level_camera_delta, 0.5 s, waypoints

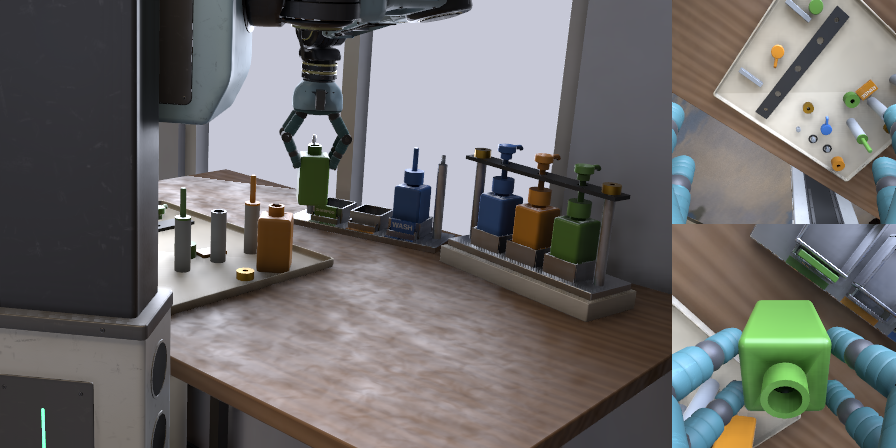R -18 341 1573, -1 100 0, 99 1 12, 44, tips 19 -30 130, 19 31 131, -19 30 131, -19 -30 131. L -359 116 1524, 0 100 0, 100 0 -9, 112, tips 19 66 131, 19 -66 131, -19 -66 131, -19 66 131. Base. Camera 478, 2 28 96, 100 -6 0

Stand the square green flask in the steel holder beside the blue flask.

R609505550501391499485t500515496i500476493m500476493r500524493 L500500500500500500500 B500500500
